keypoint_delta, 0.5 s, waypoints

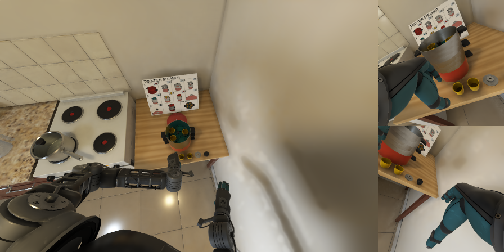R 165 763 -23, 20 98 8, 23 -13 96, 96, tips 15 -12 123, 21 106 124, 4 106 125, -13 107 122. L -70 805 163, 9 99 11, 32 7 -94, 31, tips 15 -15 124, 15 -79 126, 7 -43 74, -10 -40 66. Base. Head 25 63. Camera 1740, 0 89 45, 100 0 0

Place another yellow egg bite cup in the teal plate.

R500500501i500500500r500500500 L503586545544491517506499507t500500500m500500500r500500500 B500500500
